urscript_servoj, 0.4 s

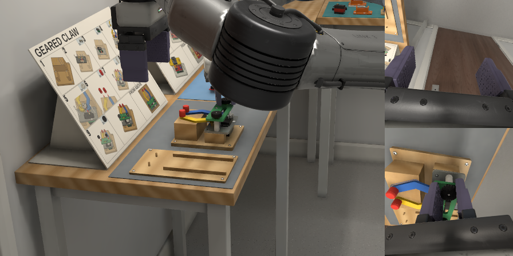R joints 91 43 -102 109 -93 79 137, 492 -186 86, 0 0 -100, -94 -34 0, 23. L joints 108 53 -88 102 105 -104 51, 499 292 315, 0 0 -100, 0 100 0, 94. Torso joints 316. Camera 148 1203 605, 27 -88 -38, -96 -28 -4
servoj([1.5896, 0.7502, -1.7776, 1.9071, -1.6249, 1.3800, 2.3892]) # right
rq_move(194) # right
servoj([1.8923, 0.9287, -1.5376, 1.7775, 1.8245, -1.8122, 0.8835]) # left
rq_move(0) # left
set_torso([0.316])

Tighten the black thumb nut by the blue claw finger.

servoj([1.5901, 0.7489, -1.7778, 1.9092, -1.6283, 1.3831, 2.7935]) # right
rq_move(153) # right
